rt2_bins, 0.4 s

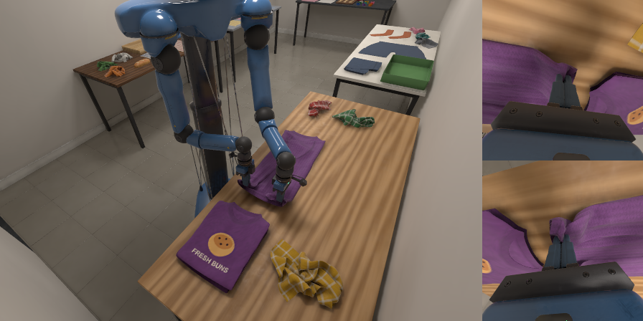R 370 -43 874, 13 -4 -99, -42 90 -9, 6. L 539 35 874, 4 -8 -100, 43 -90 9, 5. Base. Camera 1069 -474 1798, -63 37 -68, 53 85 -4

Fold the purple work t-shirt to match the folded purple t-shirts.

0 126 131 133 127 127 129 235 127 131 133 126 128 128 255 128 128 128
